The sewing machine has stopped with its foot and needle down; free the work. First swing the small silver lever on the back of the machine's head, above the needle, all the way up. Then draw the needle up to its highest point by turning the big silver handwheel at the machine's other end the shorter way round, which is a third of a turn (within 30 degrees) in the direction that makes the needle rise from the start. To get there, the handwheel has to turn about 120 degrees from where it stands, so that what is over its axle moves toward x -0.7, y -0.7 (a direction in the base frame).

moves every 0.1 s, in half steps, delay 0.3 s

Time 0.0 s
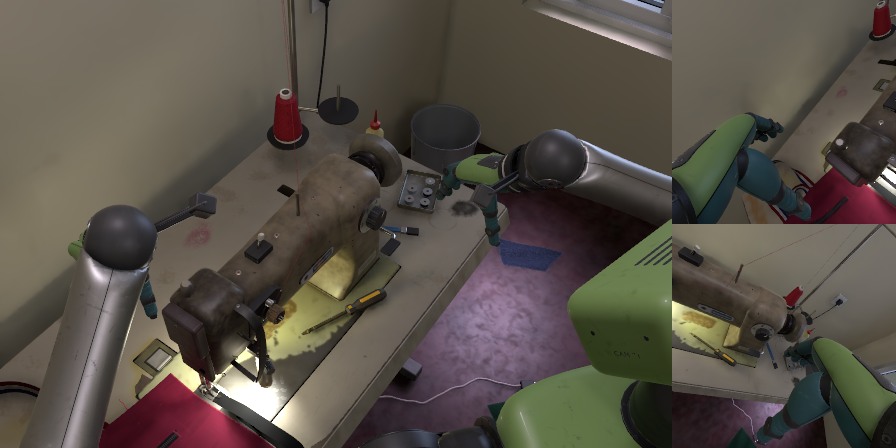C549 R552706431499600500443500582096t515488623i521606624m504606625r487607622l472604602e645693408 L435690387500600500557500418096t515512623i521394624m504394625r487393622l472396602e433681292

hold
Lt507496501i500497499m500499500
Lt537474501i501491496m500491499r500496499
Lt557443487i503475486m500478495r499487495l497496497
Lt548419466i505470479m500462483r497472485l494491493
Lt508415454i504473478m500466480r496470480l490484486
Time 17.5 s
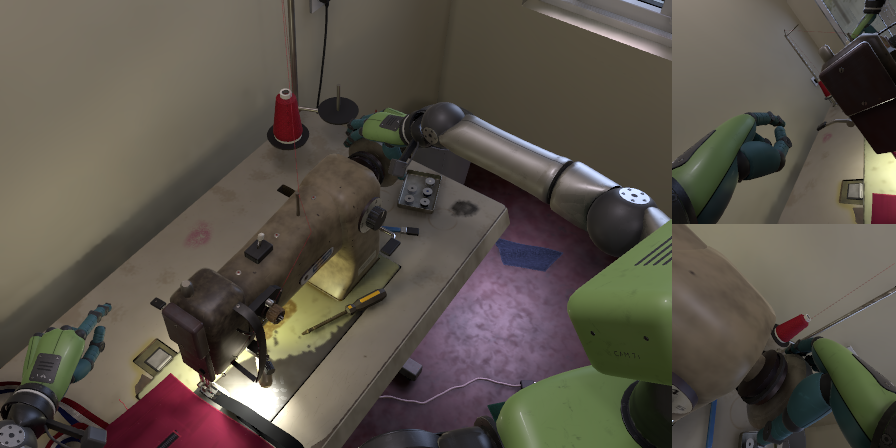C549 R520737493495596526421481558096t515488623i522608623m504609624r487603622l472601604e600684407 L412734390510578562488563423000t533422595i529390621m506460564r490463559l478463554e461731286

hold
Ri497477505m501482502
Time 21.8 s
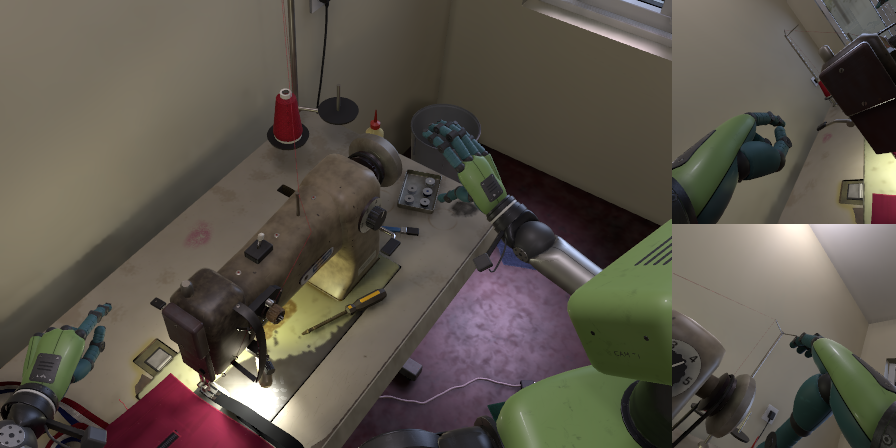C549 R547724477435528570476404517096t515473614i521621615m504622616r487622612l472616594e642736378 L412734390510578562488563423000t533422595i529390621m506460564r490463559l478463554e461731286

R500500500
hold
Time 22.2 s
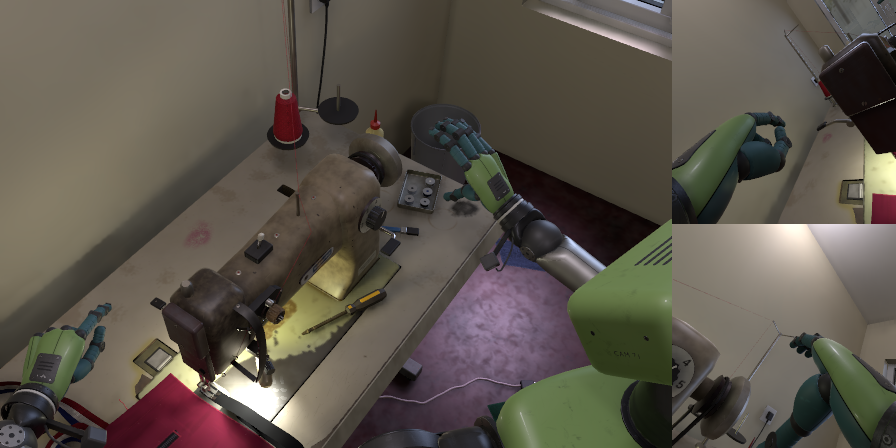C549 R548723476435528570477404517096t515473614i521621615m504622616r487622612l472616593e643736377 L411734390510578562488563423000t533422595i529390621m506460564r490463559l478463554e461731286

hold
hold
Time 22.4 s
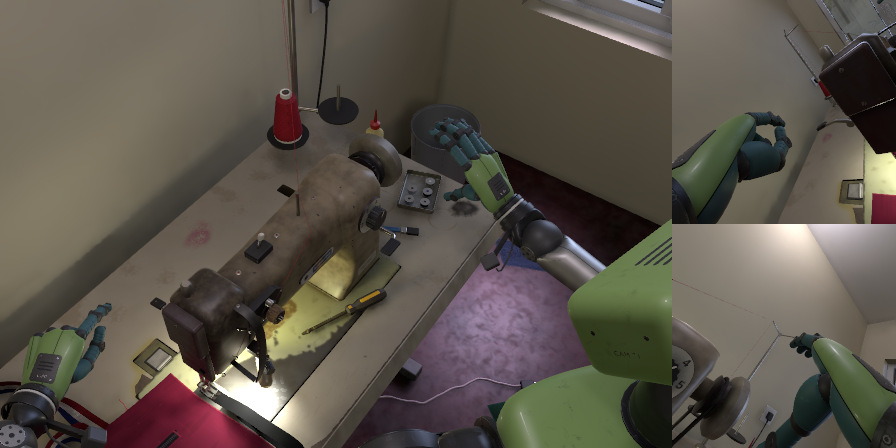C549 R548723476435528570477404517096t515473614i521621615m504622616r487622612l472616593e643736377 L412734390510578562488563423000t533422595i529390621m506460564r490463559l478463554e461731286

hold
hold
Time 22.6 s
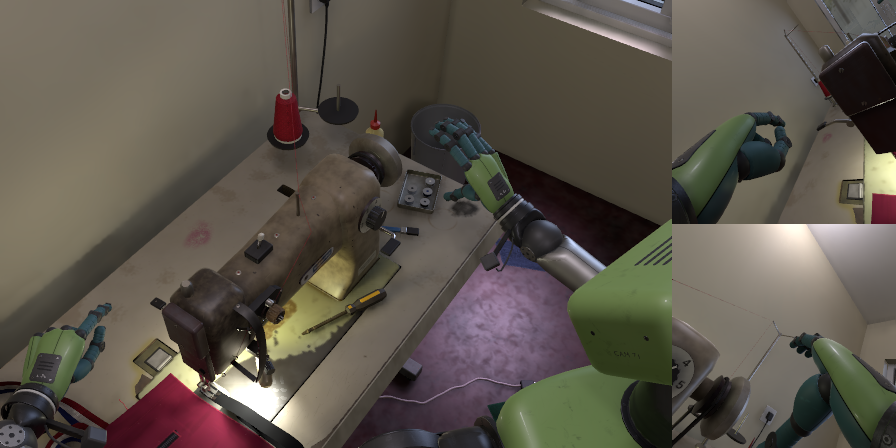C549 R548723476435528570477404517096t515473614i521621615m504622616r487622612l472616593e643736377 L412734390510578562488563423000t533422595i529390621m506460564r490463559l478463554e461731286

hold
hold
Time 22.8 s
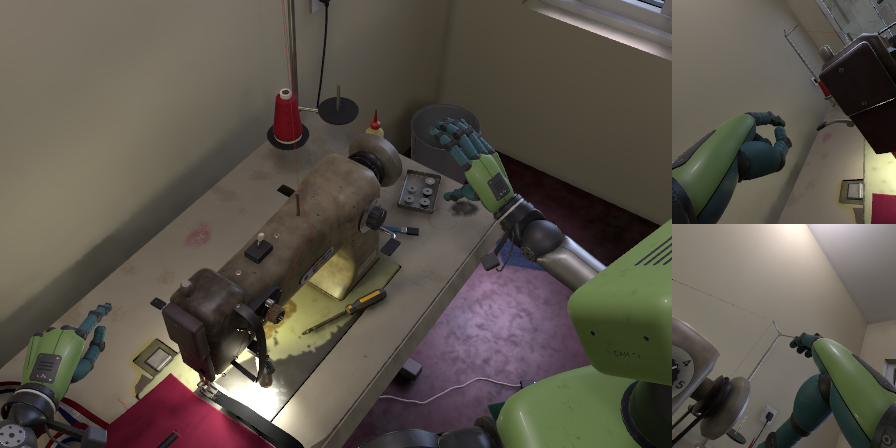C549 R548723476435528570477404517096t515473614i521621615m504622616r487622612l472616593e643736377 L412734390510578562488563423000t533422595i529390621m506460564r490463559l478463554e461731286

done
